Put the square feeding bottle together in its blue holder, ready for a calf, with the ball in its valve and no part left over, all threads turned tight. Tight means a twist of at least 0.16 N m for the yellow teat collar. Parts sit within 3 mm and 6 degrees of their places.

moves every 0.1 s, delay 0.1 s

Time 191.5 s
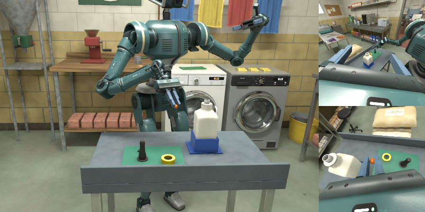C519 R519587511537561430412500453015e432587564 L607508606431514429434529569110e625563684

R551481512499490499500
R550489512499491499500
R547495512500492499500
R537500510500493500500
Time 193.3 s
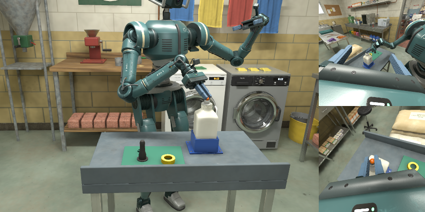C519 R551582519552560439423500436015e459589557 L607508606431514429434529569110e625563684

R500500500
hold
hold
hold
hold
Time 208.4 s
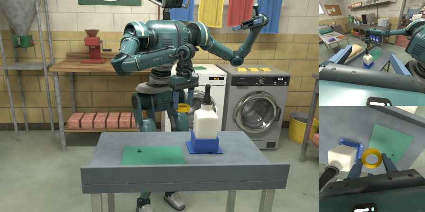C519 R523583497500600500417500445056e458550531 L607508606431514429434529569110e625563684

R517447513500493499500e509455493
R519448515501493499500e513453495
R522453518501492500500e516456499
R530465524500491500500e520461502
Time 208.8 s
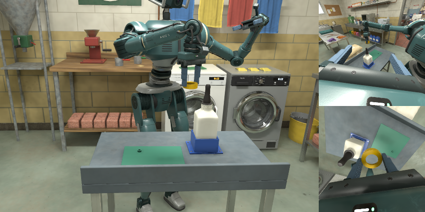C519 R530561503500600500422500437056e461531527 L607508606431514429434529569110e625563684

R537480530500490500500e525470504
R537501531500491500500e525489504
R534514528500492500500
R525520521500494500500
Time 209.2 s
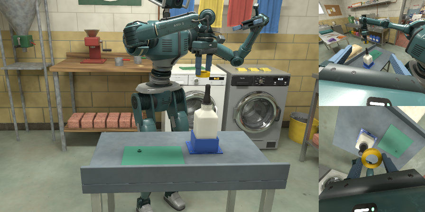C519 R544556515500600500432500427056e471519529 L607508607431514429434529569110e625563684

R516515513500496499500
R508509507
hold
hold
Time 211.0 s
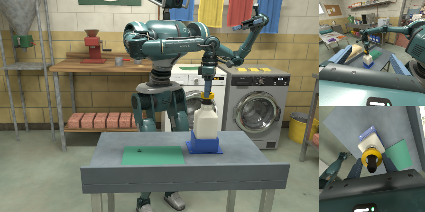C519 R550580521501600500472500404056e475531529 L607508606431514429434529569110e625563684

R499515500
R500514500e501502500
R500508500
R500503500
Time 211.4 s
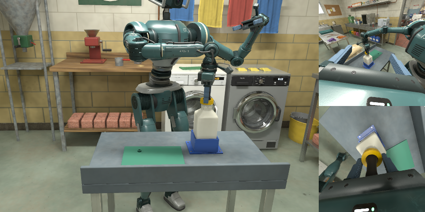C519 R550586521500600500472500404056e475534529 L607508606431514429434529569110e625563684

hold
R500500500
hold
R500500500500504500500
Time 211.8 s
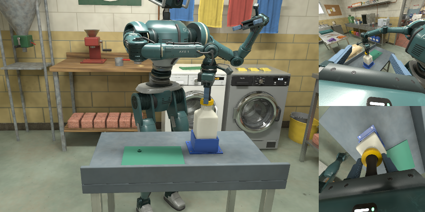C519 R550587521500600500472500404057e475534529 L607508606431514429434529569110e625563684

R500500500500523500500
R500500500500544500500
R500500500500555500500
R500500500500557500500
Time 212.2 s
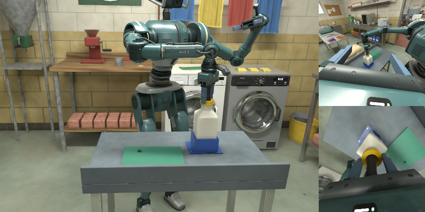C519 R550586521500600500435500424056e475534529 L607508607431514429434529569110e625563684

R500500499500557500500e501500500
R500501499500558501500
R500500500500558501500
R500500500500558500500
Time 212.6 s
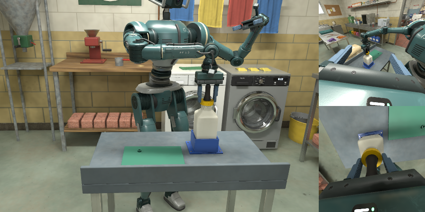C519 R550587521500600500400500496057e475535529 L607508606431514429434529569110e625563684

R499500500500557500500e499502500
R499500500500558500500
R500500500499558500500
R500500500499558501500e501500500
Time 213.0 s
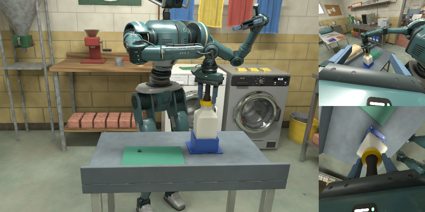C519 R550587521500600501429500571056e475537529 L607508606431514429434529569110e625563684

R500500500500559500500
R500500500500558500500
R500500500499558500500
R500500500499558500500
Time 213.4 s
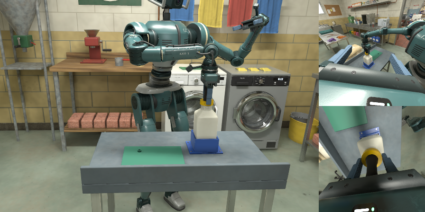C519 R550587521500600501505499600056e475538529 L607508606431514429434529569110e625563684

R499500500499558500500e500501500
R500500500499558500500
R500500499500558500500
R500500499500558501500
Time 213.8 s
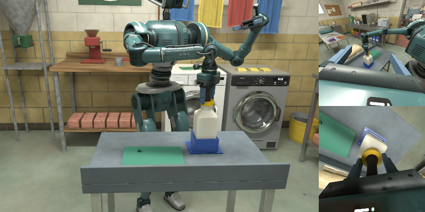C519 R550587521501600500577499564056e475539529 L607508606431514429434529569110e625563684

R500500500500557501500
R499500501499559501500e500503501
R499500501499559501500
R499501500500558501500
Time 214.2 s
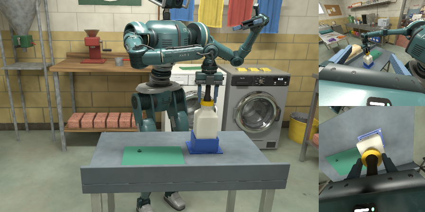C519 R550587521501600500599499486057e475541530 L607508606431514429434529569110e625563684

R500501500500557501500e502503501
R500500500500558501500
R500500500500558501500
R500500500500554501500
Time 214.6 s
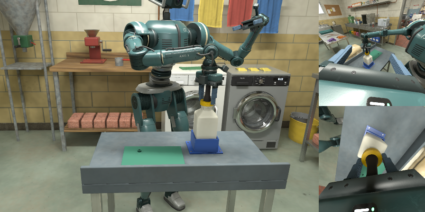C519 R550587521500600500557499418057e476543530 L607508606431514429434529569110e625563684

R500500501501535500500e500500500
R499500501501515500500
hold
hold
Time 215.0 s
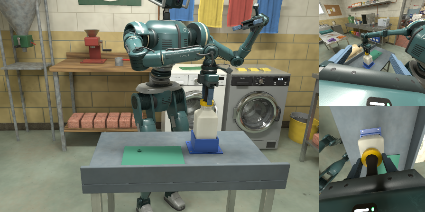C519 R550587521500600500518500402056e476544530 L607508606431514429434529569110e625563684

hold
hold
R500500500501499500511
R500500500501495500500
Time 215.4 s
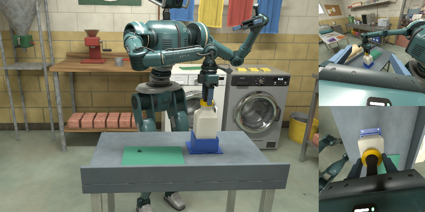C519 R550587521500600500518500402056e476544530 L607508606431514429434529569110e625563684

R500500500501476500500
R500500500500456500500
R500499500500445500500
R500499500500442500500
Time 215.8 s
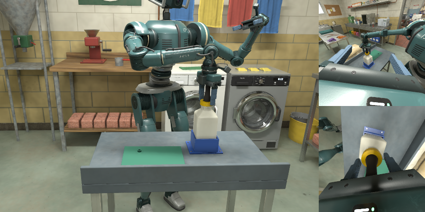C519 R550588521500600500557500418067e476543530 L607508606431514429434529569110e625563684

R500499500500441500500e499494499
R500500500500441500500
R500500500501442500500
R500500500501442500500
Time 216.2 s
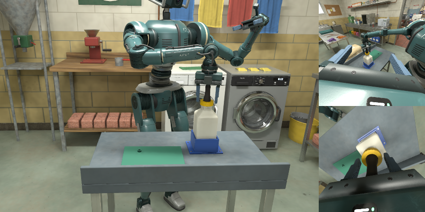C519 R550587521500600500599500488067e476541530 L607508606431514429434529569110e625562684

R500500500500442500500e498494499
R500500500500441500500
R500499500500442500500
R500500500500443500500
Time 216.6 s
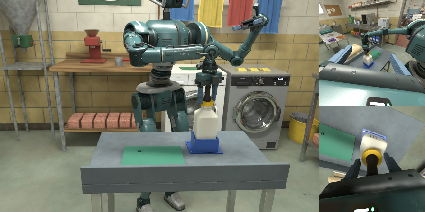C519 R550587521500600500576500565067e475539530 L607508607431514429434529569110e625562684

R500500500500442500500e499495499
R500500500500442500500
R500499499500441500500
R499499500501441500500
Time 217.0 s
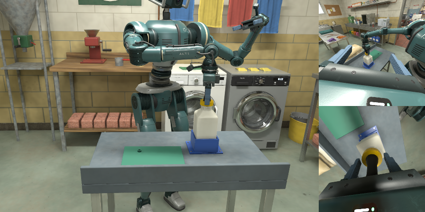C519 R550587521500600500503500600067e475538529 L607508607431514429434529569110e625563684

R500500500501442500500e500494499
R500500499500443500500
R500499499500442500500
R500499500500441500500
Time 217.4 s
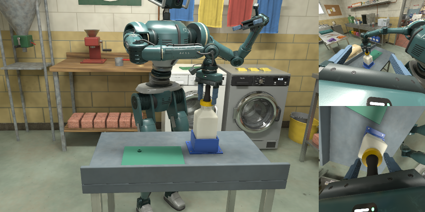C519 R550587521500600500428500570067e475536529 L607508607431514429434529569110e625563684

R500500500500442499500
R500500500500442499500
R500500500500442500500e500496500
R500500500500442500500
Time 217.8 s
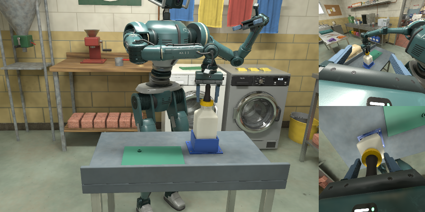C519 R550587521500600501400500493067e475536529 L607508606431514429434529569110e625563684

R501500500500442500500
R500501500500445500478
R500500500500461500500
R500500500500479500500
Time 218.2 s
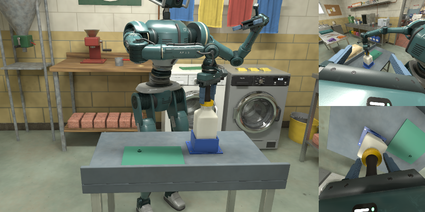C519 R550587521500600501435500424059e475535529 L607508606431514429434529569110e625563684

R500500500500492500500
hold
hold
R499500500500522500500e500496499
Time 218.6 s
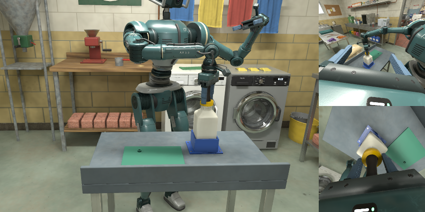C519 R550587521500600501444501417056e475535529 L607508606431514429434529569110e625563684

R499500499500544500500
R500500500500554500500
R500500500500555500500
R500500500500555501500
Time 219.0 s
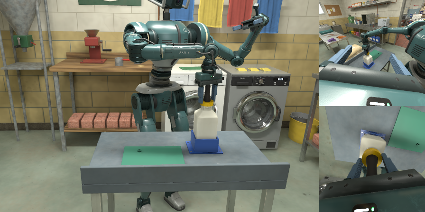C519 R550587521501600501407501463056e475535529 L607508606431514429434529569110e625563684

R500500500500555501500
R500500500500555501500e500501501
R499500500500555500500
R499500500499555500500
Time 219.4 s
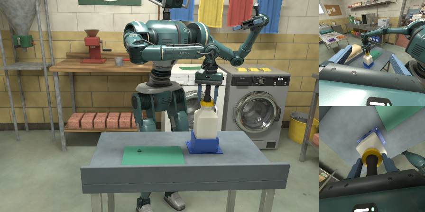C519 R550587521500600501408500539056e475536529 L607508606431514429434529569110e625563684

R499500500500555501500e500502500
R500500500500555501500
R500500500500555501500
R500500501500555500500e500501500
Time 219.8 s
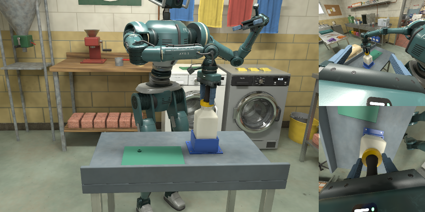C519 R550587521500600500463500593056e475537529 L607508606431514429434529569110e625563684

R499500500500555500500
R499500500500555500500
R500501500500555500500
R500501500500555501500e500503501
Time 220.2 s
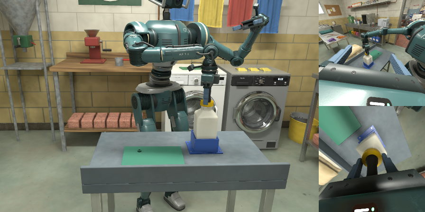C519 R550587521501600501540499592056e475539529 L607508606431514429434529569110e625563684

R500501500500555501500
R500501500500555500500
R500501500500555500500e500501500
R499501500500554501500
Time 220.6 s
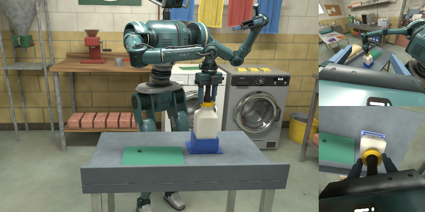C519 R550587521501600500593499537056e475540530 L607508607431514429434529569110e625563684

R499501500500555501500
R499501500500556501500
R499501500500555501500
R500501499500555501500
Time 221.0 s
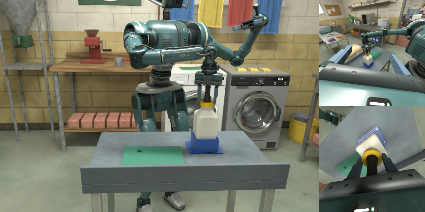C519 R550588521501600501591500460056e476542530 L607508607431514429434529569110e625563684

R499501500500555501500e501503501
R499501500500555501500
R499501500500551501500
R500501500500532501500
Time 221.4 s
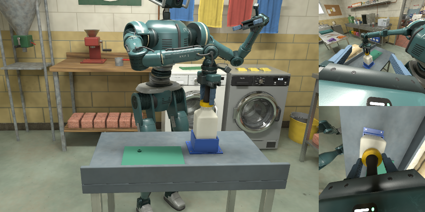C519 R550588521501600500536500407056e476543530 L607508607431514429434529569110e625562684

R500501500500512501500
hold
R499501500
R499501500500500500511
hold
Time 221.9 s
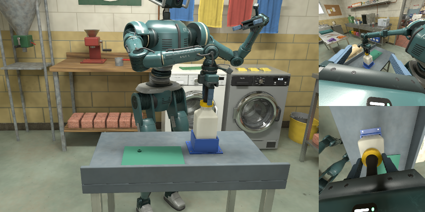C519 R550588521500600500518500402056e476545531 L607508607431514429434529569110e625563684

R499501500501496500500
R500500500501478500500
R500500500500459500500
R501499500500448500500e499491498
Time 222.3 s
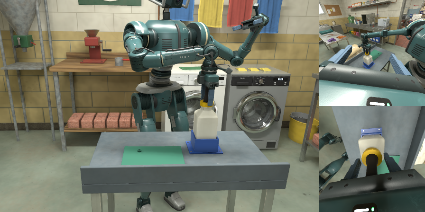C519 R550588521500600501529501404067e476545531 L607508607431514429434529569110e625563684

R501499500500447500500
R500499500500446500500
R500500500500446500500
R500500500500447500500
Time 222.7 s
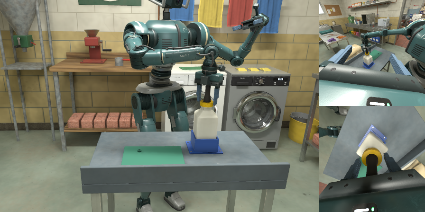C519 R550588521500600500587500450067e476542530 L607508607431514429434529569110e625563684

R500500500501446500500
R500500500501447500500e499494499
R500499500500447500500
R500499500500447499500
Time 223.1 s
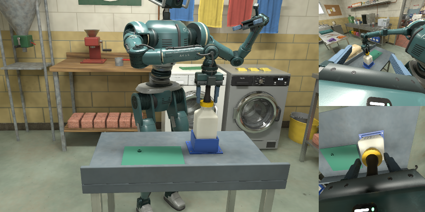C519 R550588521500600501597500524067e476541530 L607508606431514429434529569110e625563684

R500500500500447500500
R500500500500447500500
R500500500500447500500e500494499
R500500500500447500500
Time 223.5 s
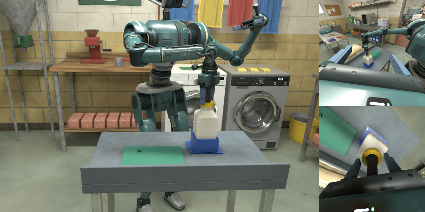C519 R550587521500600500553500584067e475539530 L607508606431514429434529569110e625563684

R500499499500450500479
R500500500500464500500
R500500500500480500500
hold
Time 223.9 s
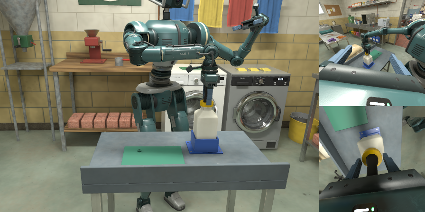C519 R550587521500600500489500599058e475538529 L607508606431514429434529569110e625563684

hold
R499500500500500500500
hold
hold
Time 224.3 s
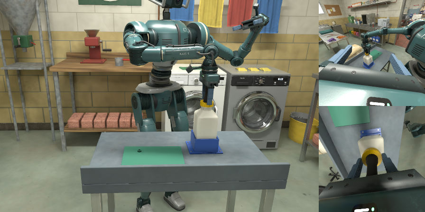C519 R550587521500600500483500598056e475538529 L607508606431514429434529569110e625563684

hold
R500501500500523500500
R500501500500546500500e501501500
R500501500500557500500
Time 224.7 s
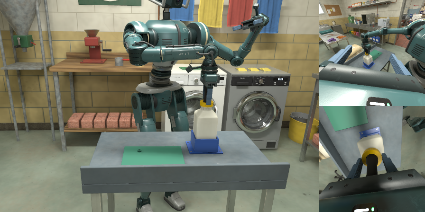C519 R550587521501600500503500600056e475538529 L607508607431514429434529569110e625563684

R500501500500558500500
R500501500500557500500
R500501500500555500500e501501500
R500501500500546500500
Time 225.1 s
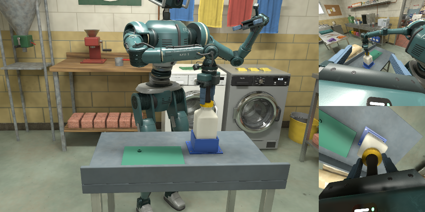C519 R550587521500600500575500566056e475540530 L607508607431514429434529569110e625563684

R499500500500535500500
R499500500500528500500
R500500500500526500500
R500501500500526501500
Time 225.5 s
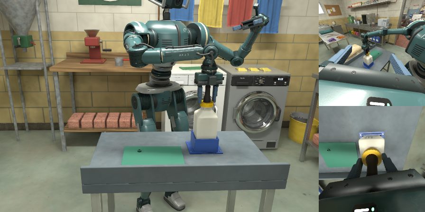C519 R550588521501600500598499522056e475540530 L607508606431514429434529569110e625563684

R500501500500526501500
R499500500500526500500
R499500500500527500500
R500500500500527500500
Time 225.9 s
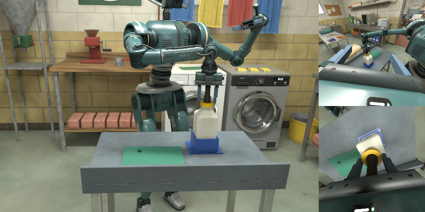C519 R550588521501600500599499484056e475541530 L607508606431514429434529569110e625563684

R500501500500526501500
R500501500500526501500e502498500
R499500500500526500500
R499500500500526500500
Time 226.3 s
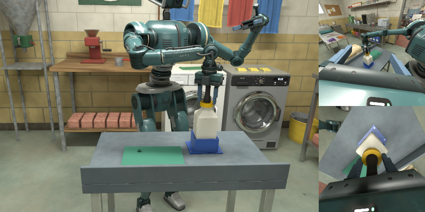C519 R550588521500600500586500449056e476542530 L607508607431514429434529569110e625563684

R500501500500526501500
R500501500500526501500
R499501500500526501500
R499500500500526500500
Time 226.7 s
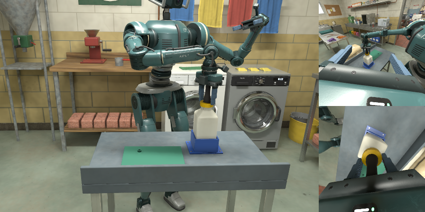C519 R550588521500600500561500420056e476543530 L607508607431514429434529569110e625563684

R499500500500526500500
R500501500500526500500
R500501501500524501500
R500501501500516501500
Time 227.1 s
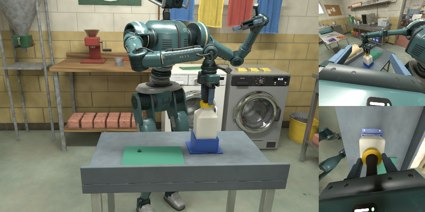C519 R550588521501600500528500404056e476544531 L607508606431514429434529569110e625563684

R500500500500498500500
hold
hold
hold
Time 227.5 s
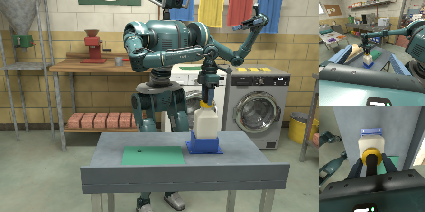C519 R550588521500600500525500403056e476545531 L607508606431514429434529569110e625563684

hold
R500500500500504500500
R500500500500508500500
hold
R500500500500503500500
hold
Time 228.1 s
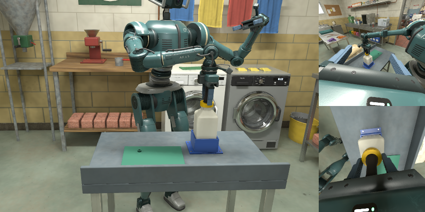C519 R550588521500600500519500402056e476545531 L607508606431514429434529569110e625563684

hold
R500500500500501500519
hold
hold
hold
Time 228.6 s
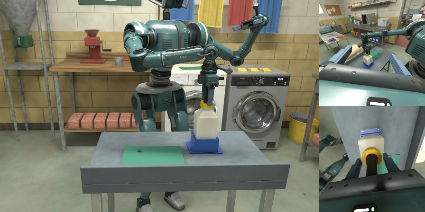C519 R550588521500600500518500402067e476545531 L607508606431514429434529569110e625563684

R500498500
R500490500
R500478500
R500466500
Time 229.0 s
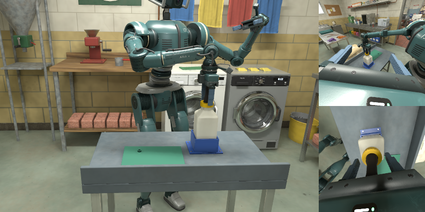C519 R550586521500600500518500402075e476544531 L607508606431514429434529569110e625563684

R500457500e503476497
R500451501e502463496
R498452502e498457496
R493466506e491467498
